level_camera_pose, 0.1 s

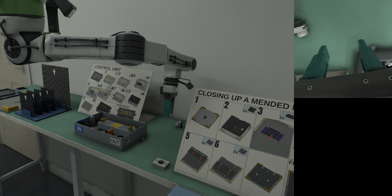R 103 347 945, -8 98 -16, -33 -17 -93, 59. Base. Camera 452, 0 29 96, 100 -1 0
R526587486492598484467483407059 B500500500

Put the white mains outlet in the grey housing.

R528587489490599491436487424059
